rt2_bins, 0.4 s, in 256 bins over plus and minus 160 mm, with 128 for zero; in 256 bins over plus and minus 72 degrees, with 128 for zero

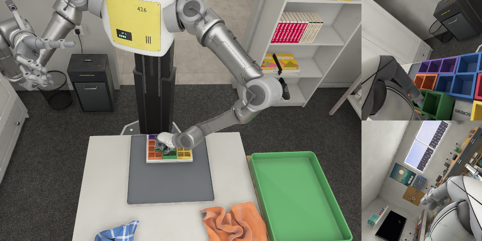R 557 -23 674, -2 99 14, 100 2 -4, 104, tips 9 -10 133, 25 112 135, 7 113 135, -11 113 131. L 376 196 45, 17 -16 -97, 41 91 -8, 4, tips 16 -35 134, 17 -61 135, 7 -49 68, -11 -46 61. Base. Camera 976 371 1087, -61 -10 -79, -25 97 6

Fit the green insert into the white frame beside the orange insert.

0 128 128 128 128 128 128 0 128 128 128 128 128 128 128 128 128 128 128 128 128 128 119 128 128 128 246 128 134 129 127 123 129 128 128 128 128 128 128 128 128 128
